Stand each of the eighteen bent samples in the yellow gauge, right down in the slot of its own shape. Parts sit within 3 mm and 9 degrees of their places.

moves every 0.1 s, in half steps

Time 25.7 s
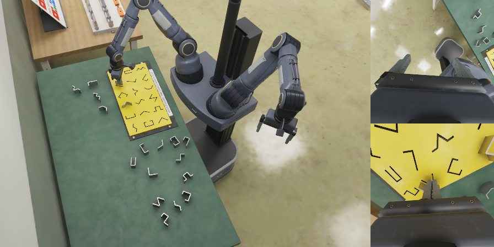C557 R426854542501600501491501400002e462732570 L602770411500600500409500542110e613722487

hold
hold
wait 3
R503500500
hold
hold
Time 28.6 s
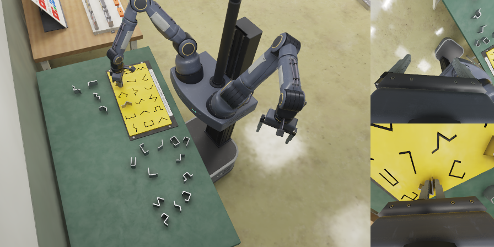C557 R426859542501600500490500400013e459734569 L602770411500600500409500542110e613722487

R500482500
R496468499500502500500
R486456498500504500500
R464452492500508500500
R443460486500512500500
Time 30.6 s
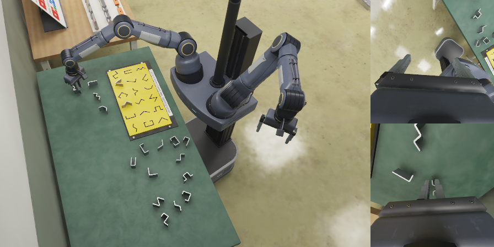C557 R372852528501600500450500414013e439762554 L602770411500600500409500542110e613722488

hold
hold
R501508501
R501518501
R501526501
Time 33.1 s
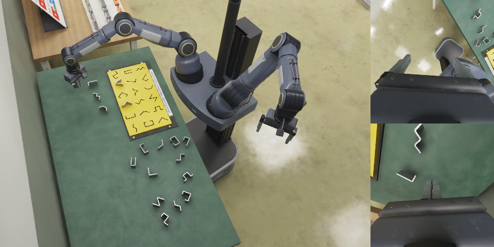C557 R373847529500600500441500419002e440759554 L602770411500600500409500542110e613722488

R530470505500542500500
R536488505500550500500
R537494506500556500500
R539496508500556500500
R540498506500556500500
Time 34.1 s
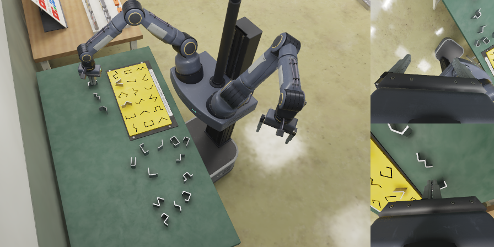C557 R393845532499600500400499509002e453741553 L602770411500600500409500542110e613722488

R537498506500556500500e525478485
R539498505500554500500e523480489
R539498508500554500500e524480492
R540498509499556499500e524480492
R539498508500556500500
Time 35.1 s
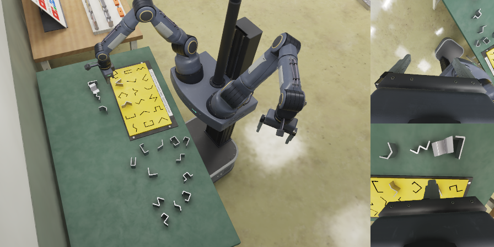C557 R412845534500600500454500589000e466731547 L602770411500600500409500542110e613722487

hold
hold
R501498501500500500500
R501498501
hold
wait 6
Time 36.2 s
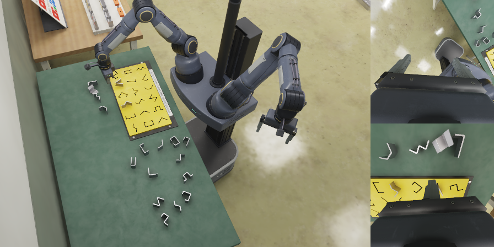C557 R412845534500600501455500589000e466731547 L602770411500600500409500542110e613722487

R500500503500498500540 L499502501500500500460
R499500501500494500540 L492504500500498500460
R494500500500486500540 L477510498500496500460
R492498500500478500540 L461514495500494500500
R489498501500470500540 L440520492500490500460
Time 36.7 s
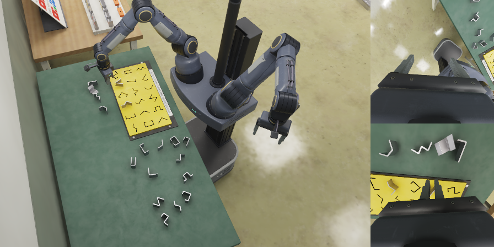C557 R411845534500600501446500584010e465731548 L597772410500600500408500540093e612721486

R486500501499466501536 L422526491500488500460
R484502499500464500500 L412530493499486501460
R484500499500462500500 L408534498499486501460
R486500501500460500500 L408538501500486500463
R485498502500462500500 L410540505500486500500
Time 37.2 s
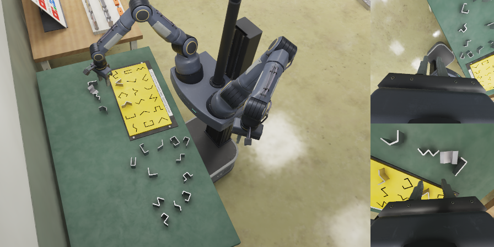C557 R406845534500600501418500557046e462733551 L570782408501600500403501526014e607719479

R484500499500462500500 L408544509500486503500
R484500499500462500500 L409546512500486503500
R486500501500462500500 L412548515499486501500
R484500499500462500500 L410550519499486501500
R484500499500462500500 L412550523499484501500
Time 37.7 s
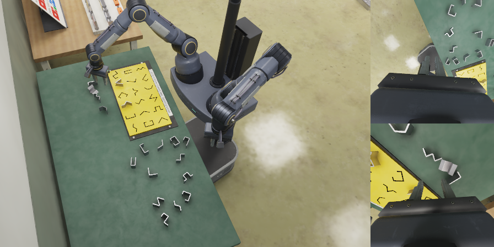C557 R402845534500600501404500528046e458736553 L547794412501600500401501514013e599718468

R484500499499462501500 L412550526500484500500
R486502501499462499500 L414550530501486501500
R486500501500462500500 L415550534500486503500
R486500501500462500500 L417548538499486501500
R486500498500464500500 L421544540499486501500
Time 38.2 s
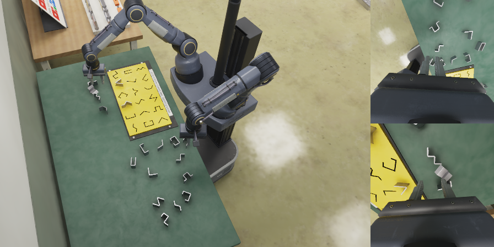C557 R397846533500600500400500491046e455739556 L523809421501600500400501500013e586718456

R486500501500464500500 L423540544500486503500
R484500499499462501500 L425538545500486503500
R486500501500462500500 L434536543500488500500
R486500501500462500500 L443532540500490500500
R486500498500462500500 L454526534500492503500
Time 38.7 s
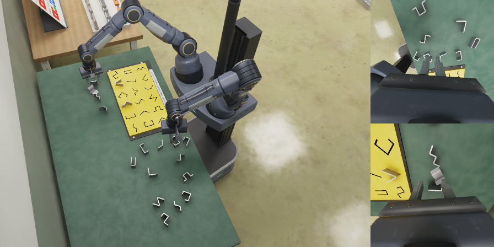C557 R392846533500600500412500453046e451742558 L502820434501600500401501487013e569721448

R484498499500462500500 L466520526500492503500
R487498499500464500500 L478516521
R487500499500466500500 L485512514500498500500
R489500501499470501500 L492506509500498500500
R491500498499474501500
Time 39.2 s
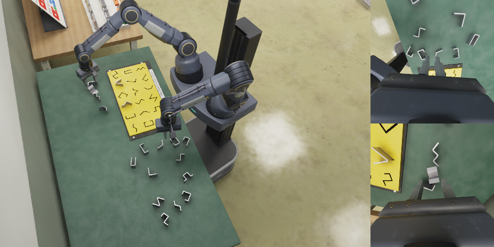C557 R388847533500600500431500427046e449745560 L497824438501600500401500483013e562722447

R494502500500480500500 L501500501
R497504500500486500500
R500510500500492500500
R500514500500496500500e494510489 L501498501
R500512500500498500500
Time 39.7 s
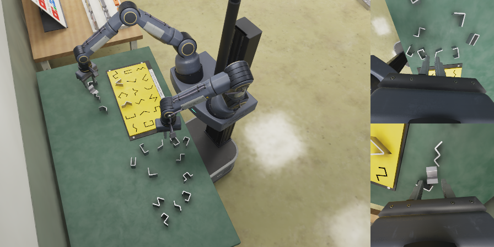C557 R387850533501600500439501421046e447747560 L497824438500600500401500483013e562722447

R501506499
R503502500 L503498500
hold
hold
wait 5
R501502501
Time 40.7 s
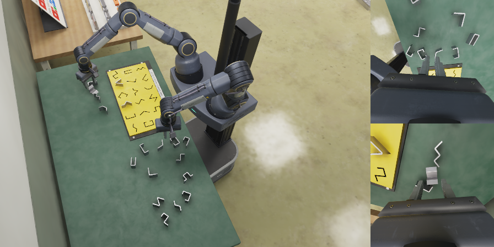C557 R387850533500600500439500421046e447748559 L497824438500600500401500483013e562722447

R503508503499500499500
R503516503
R501524501
R503530500
R503532500
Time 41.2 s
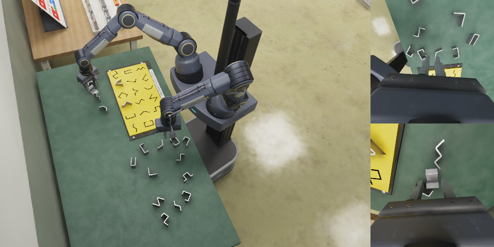C557 R387857533501600500439500421046e445751559 L497824438500600500401500483013e562722447

R503528500
R501520501
R501512501
R503506500
R503502500
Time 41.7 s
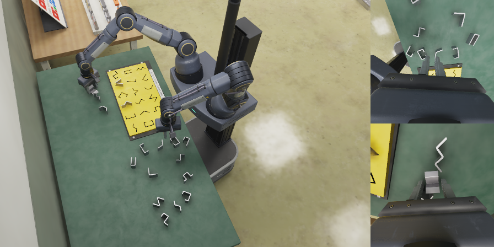C557 R387862533501600500439500421046e443754558 L497824438500600500401500483013e562722447

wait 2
R501498501500500500460
R503498500500500500460
R503498500500500500460
hold
R501496501500500500463
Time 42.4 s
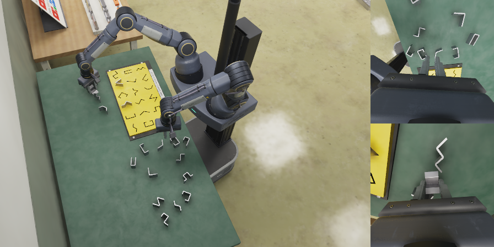C557 R387862533501600500439501421034e443754558 L497824438500600500401500483013e562722447

hold
hold
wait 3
R501488499
R501476499
R503458500
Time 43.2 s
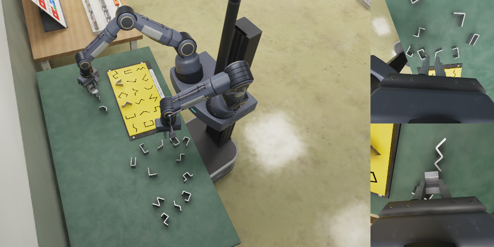C557 R387860533501600500439501421034e443753559 L497824438500600500401500483013e562722447

R503444500
R504428498
R508422497499502499500
R522420487497508495500
R537424477497516492500
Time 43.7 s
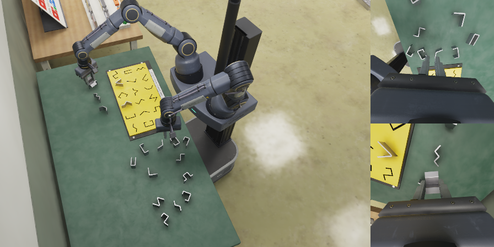C557 R389840531503600498437500422034e450743561 L497824438500600500401500483013e562722447

R549436466497522489500 L501500499
R561450458495528485500
R568468454495532482500
R570484452496532480500
R571492451498530482500
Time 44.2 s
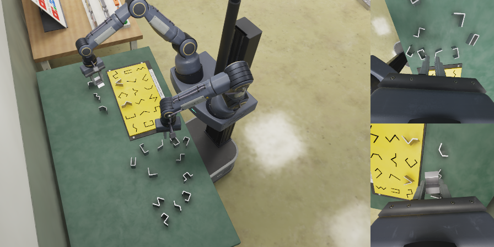C557 R405829520516598492419508442034e457736560 L497824438500600500401500483013e562722447

R570496452498530482500
R570496452499532480500
R571496451499532480500
R570496452500530479500 L500498503500500503500
R568498454500528479500e507496480 L497498506502500504500
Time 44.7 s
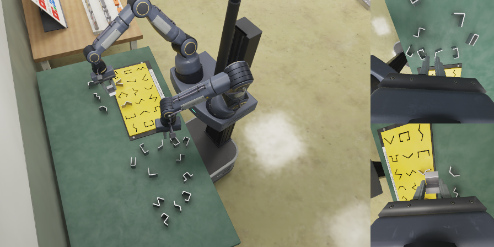C557 R422829507528595485409521465034e460734557 L497824438500600500401500483013e562722447

R571498451502530477500 L491498513506500511500
R570496452503530479500 L484500521510500519500
R570496452503528479500 L479498529513500525500
R570496452504528477500 L472496534516500530500
R567496455507528477500 L471496536517500532500
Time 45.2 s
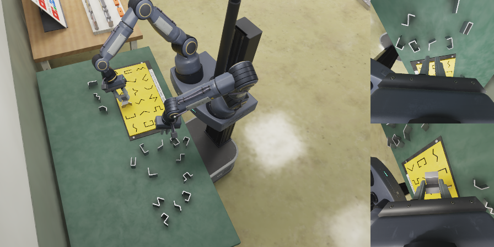C557 R442828492543587477410543494034e462732552 L491823444481598510403483482013e567722447

R570496452507528477500 L469496537517500534500
R570496452507526477500 L469496537516500533500
R568494454507526477500 L468494539517500532500
R564494455507524477500 L471494536517500532500
R561496458507522477500 L475494534516500530500
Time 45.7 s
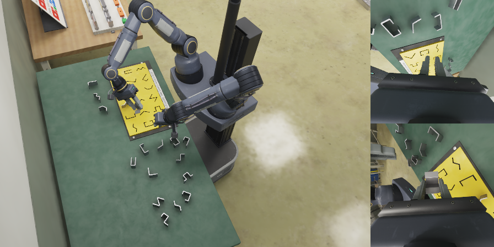C557 R461827479555578470424561520034e463733547 L482822454453585525412458477013e571724443

R553496465507518480500 L477494528514500526500
R544496472506514484500 L481494524511500521500
R531496480505510488500 L487496518508500515500
R522498487502508491500 L491496513506500511500
R514498494 L495498509503500508500
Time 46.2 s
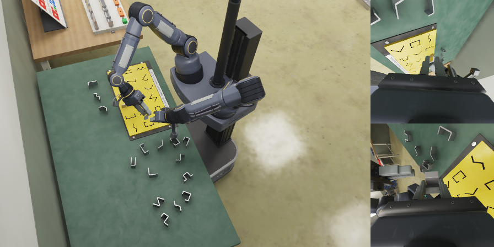C557 R471827471562571467436570532034e463734543 L478821459439572533421446472013e573729435

R508498497500502497500 L499498507502500504500
R504498498501502499500
hold
hold
hold
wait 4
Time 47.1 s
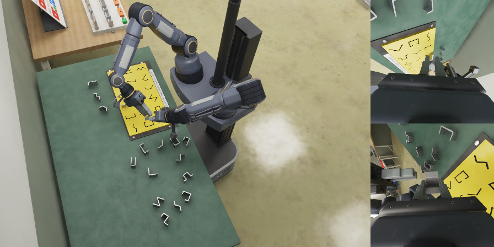C557 R472827470562571467438571534034e463734543 L477821460438571533422445472013e574729434

L496504502501500501500
L490508502
L488512505501500501500
L486516509
L484518512
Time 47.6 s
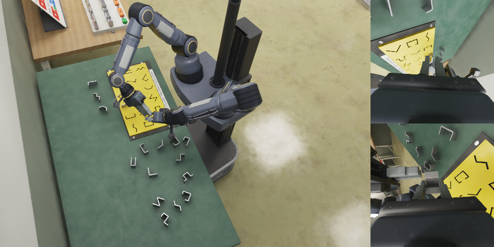C557 R472827470562571467438570534034e463734543 L474824461437570534422444471013e570732430

L482518511
L485516511
L489514509
L495508506
L497504503
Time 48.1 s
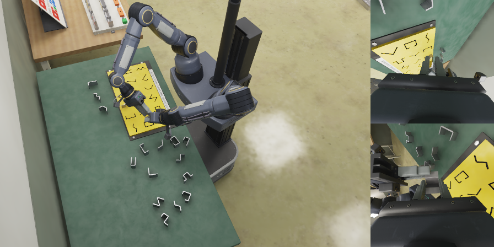C557 R472827470562571467438571534034e463734543 L471829463438570534422445471013e564735428

hold
hold
L501498501500500500487
hold
hold
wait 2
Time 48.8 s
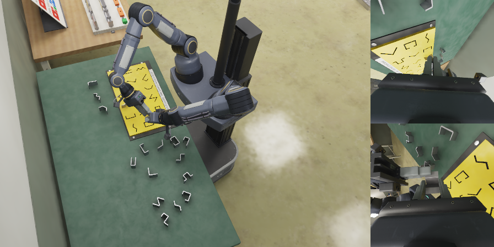C557 R472827470562571467438571534034e463734543 L470829463438570534422445471003e563735428

hold
hold
hold
R501498501500500500512
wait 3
R500498503
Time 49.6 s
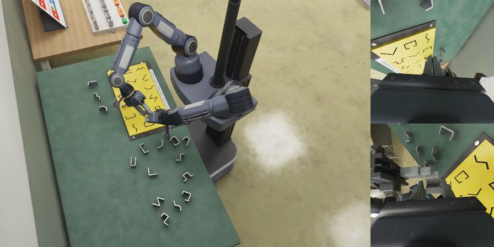C557 R472827470562571467438571534046e463734542 L470829463438570534422445471002e563735428

R499496504
R493490507
R486482509
R478474513
R473468516
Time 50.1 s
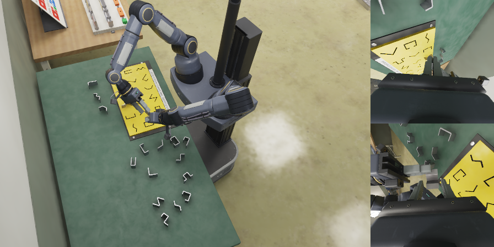C557 R468822472562571467438570534046e464733545 L470829463438570534422445471002e563735428

R471464517
R471464517
R475468515
R480474514e504494504
R488482511
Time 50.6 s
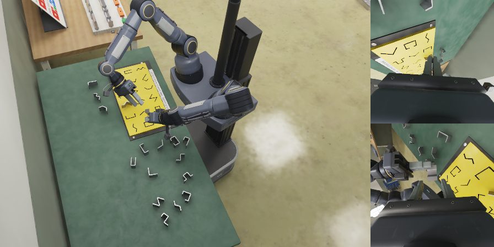C557 R461814476562571467438571534046e465731549 L470829463438570534422445471002e563735428

R496492504
hold
hold
R499498504 L500500506
R494498513501502501500 L498502511498498496500
R483500533507506504500 L492508530495498490500
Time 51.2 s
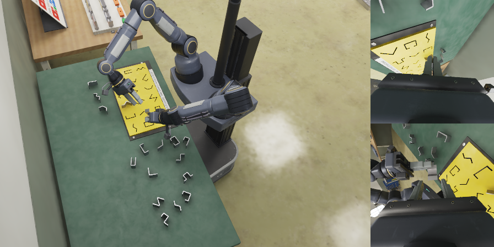C557 R460814477562571467438570534046e465730549 L470829464438571534421445471002e562734429

R473502554512508505500 L484510548495498485500
R465500568513510506500 L481514561493496481500
R463500574515512508500 L477514568492494476500e423466598
R465502581516512506500 L476514572490494475500e425474605
R464502588517514508500 L475518579489494474500e424482620
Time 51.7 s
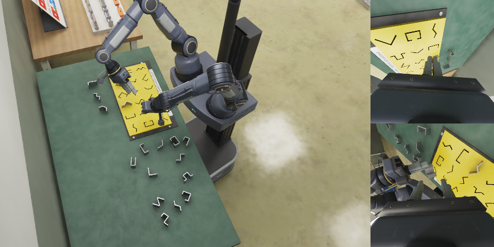C557 R451814496555578470438561549046e469727557 L464834480452584526413459471002e543726452

R463502598519516509500 L471520589489492471500
R466500604519516512500 L470522594489492471500
R470500605519518512500 L470522594489492471500
R474502603518518510500 L471520589489492471500
R477502606518518510500 L472520588487492472500
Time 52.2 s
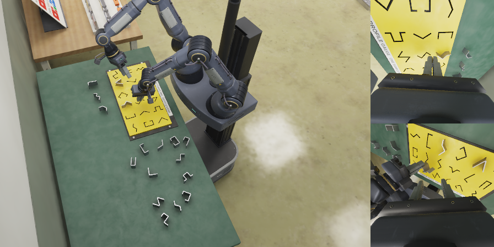C557 R441815524542588476443546568046e476722569 L456840505477596513407482468002e525729488

R485500607518518510500 L475518582487492475500
R490500607518518513500 L478516572489494477500
R495500608518518513500 L483518558490496481500
R500500608516520512500 L487524545494496486500
R504500609515520513500 L490530532495496490500
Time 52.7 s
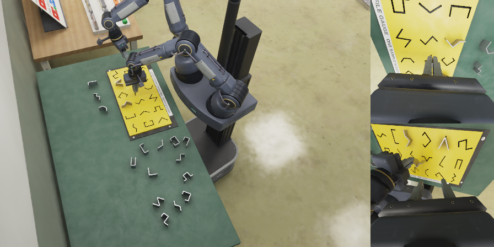C557 R439815554529594484453528584046e487719580 L450846523496600501407497464002e515742508

R509500610515520513500 L495534520498498493500
R513498606513520512500 L498532511
R517498607512520514500 L500528506500500500500
R523498604512520514500 L501516501
R527498605514520515500 L503508500
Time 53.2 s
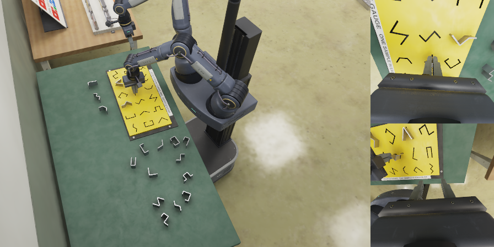C557 R442816584514599491468513594046e502718590 L449854526500600500407500463002e511749511

R531500597512518514500
R530500589511518512500 L503500500
R527498575508516512500
R524498560505512510500
R521498543505508507500
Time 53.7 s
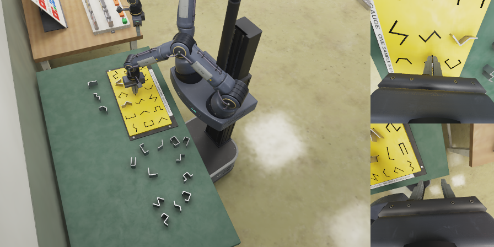C557 R450816606502600498483503598046e515718594 L449855526500600500407500463002e511750511

R514498529504506504500
R509498516
R506498508501502501500
R504498504
hold
